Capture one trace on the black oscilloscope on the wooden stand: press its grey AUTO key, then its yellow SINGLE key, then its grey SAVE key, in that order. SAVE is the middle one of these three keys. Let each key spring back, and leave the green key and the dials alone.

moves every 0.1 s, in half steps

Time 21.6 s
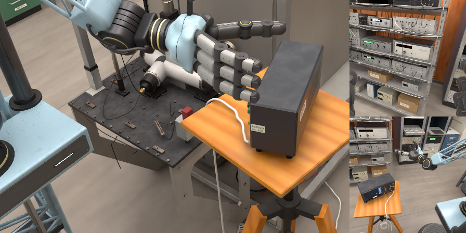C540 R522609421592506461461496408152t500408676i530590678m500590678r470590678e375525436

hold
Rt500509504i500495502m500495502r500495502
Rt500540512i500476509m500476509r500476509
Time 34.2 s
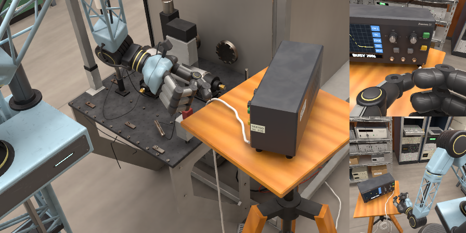C540 R494682490584538460457500410000t500500676i530514632m500515632r470514632e437554464

hold
Rt500495502i500501505m500501505r500501505
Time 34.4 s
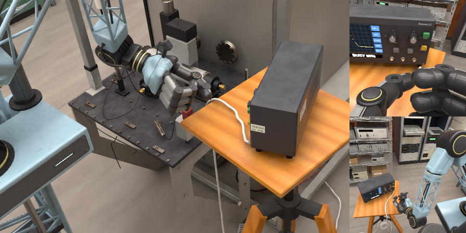C540 R494682490584538460457500410000t500500676i530514632m500515632r470514632e437554464

Rt500473509i500512526m500511526r500512526
Rt500444510i500541544m500540544r500541544
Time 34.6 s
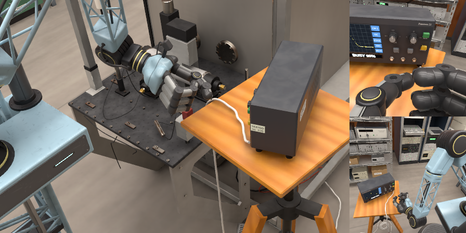C540 R494682490584538460457500410000t500498676i530515635m500515635r470515635e437554464

Rt500423502i500560540m500560540r500560540
Rt500430493i500563519m500563519r500563519
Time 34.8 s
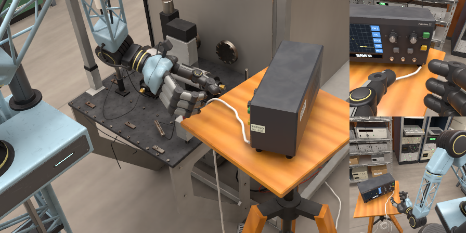C540 R494682490584538460457500410070t500456687i530550676m500550676r470550676e437554464

Rt500453490m500540503
Rt500475492i500518498r500518498
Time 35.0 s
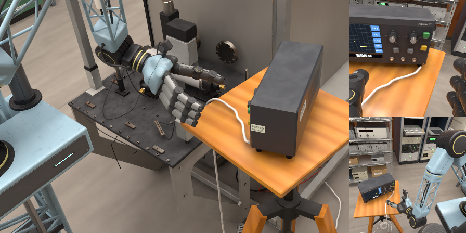C540 R494682490584538460457500410132t500424682i530580680m500580680r470580680e437554464

Ri500506499m500506499r500506499
Rt500496498
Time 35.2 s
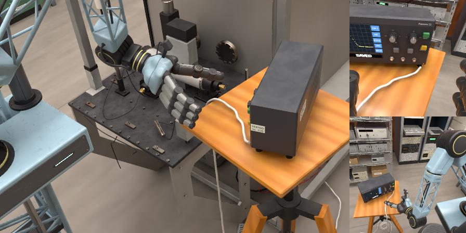C540 R494682490584538460457500410152t500409677i530590678m500590678r470590678e437554464

hold
hold
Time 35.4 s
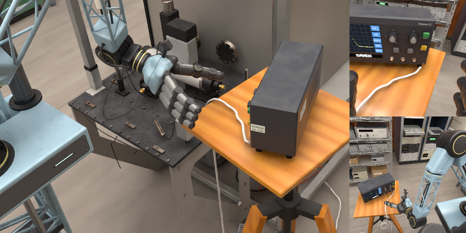C540 R494682490584538460457500410152t500408677i530591678m500591678r470591678e437554464

hold
hold
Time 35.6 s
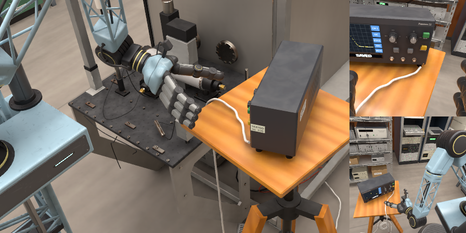C540 R494682490584538460457500410152t500408676i530591678m500591678r470591678e437554464

hold
hold
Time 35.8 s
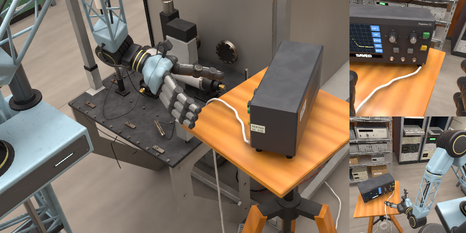C540 R494682490584538460457500410152t500408676i530591678m500591678r470591678e437554464

hold
hold
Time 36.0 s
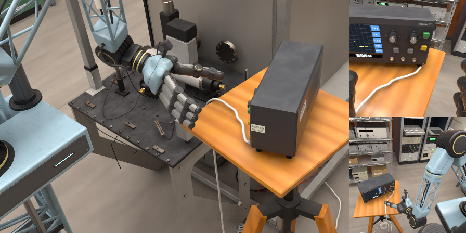C540 R494682490584538460457500410152t500408676i530591678m500591678r470591678e437554464

done
